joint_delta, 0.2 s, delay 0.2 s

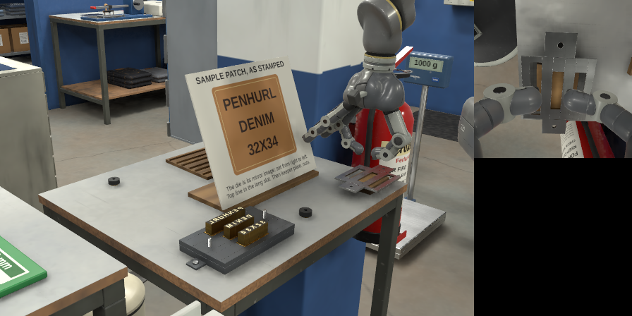R joints 53 18 3 142 -6 21 -21, 274 -256 82, 3 -1 -100, 82 -58 3, 19, tips 0 -23 158, 30 125 157, 0 20 160, -30 122 159. Torso joints 792. Base. Camera 418 760 446, 11 -93 -35, -99 -12 1

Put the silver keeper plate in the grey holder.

R541526491476494501456501t500500500m500500500r500503497 B500500500
